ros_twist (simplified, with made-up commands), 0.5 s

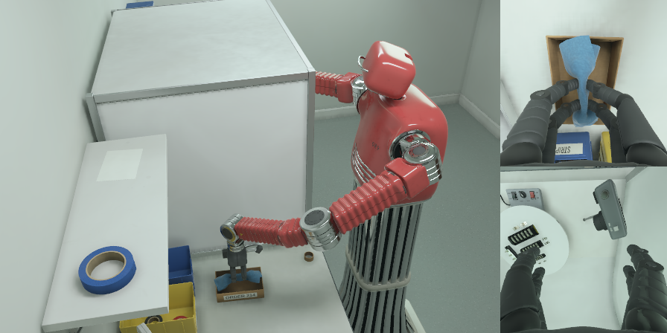R 477 -261 313, 0 0 -100, 0 100 0, 126, tips 18 -74 147, 18 74 147, -18 74 147, -18 -74 147. L 584 126 56, 0 0 -100, 6 100 0, 4, tips 18 8 147, 18 -12 147, -18 -9 147, -18 11 147. Camera 648 1299 1365, -9 -81 -58, -99 15 -5

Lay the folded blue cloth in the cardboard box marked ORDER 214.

right_twist: {linear: {x: 0.000, y: 0.000, z: 0.000}, angular: {x: 0.00, y: 0.00, z: 0.00}}
right_gripper: {position: 0.126}
right_thumb: {thumb_x: 0.000, thumb_y: 0.000, thumb_z: 0.000}
right_index: {index_x: 0.000, index_y: 0.000, index_z: 0.000}
right_middle: {middle_x: 0.000, middle_y: 0.000, middle_z: 0.000}
right_ring: {ring_x: 0.000, ring_y: 0.000, ring_z: 0.000}
left_twist: {linear: {x: 0.001, y: 0.000, z: -0.068}, angular: {x: 0.00, y: 0.00, z: 0.00}}
left_gripper: {position: 0.002}
left_thumb: {thumb_x: 0.000, thumb_y: 0.000, thumb_z: 0.000}
left_index: {index_x: 0.000, index_y: 0.000, index_z: 0.000}
left_middle: {middle_x: 0.000, middle_y: 0.000, middle_z: 0.000}
left_ring: {ring_x: 0.000, ring_y: 0.000, ring_z: 0.000}
